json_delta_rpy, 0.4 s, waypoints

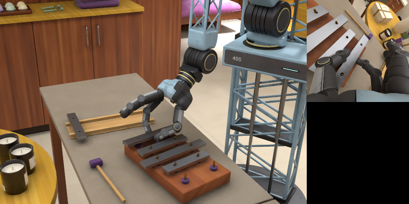R 670 -109 86, 76 -17 -63, 16 -89 44, 101, tips 0 -34 175, 30 90 178, 0 90 178, -30 2 173. Camera 1542 512 682, -74 -52 -43, -57 82 0

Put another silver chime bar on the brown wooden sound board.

{"arm": {"position": {"x": 0.1, "y": -0.1, "z": -5.3}, "rotation": {"roll": 0.8, "pitch": -0.3, "yaw": 0.0}, "grip": 0.56, "thumb": {"thumb_x": 0.0, "thumb_y": 13.6, "thumb_z": -3.7}, "index": {"index_x": 0.0, "index_y": -0.2, "index_z": 0.1}, "middle": {"middle_x": 0.0, "middle_y": -0.2, "middle_z": 0.1}, "ring": {"ring_x": 0.0, "ring_y": -15.4, "ring_z": -8.8}}}
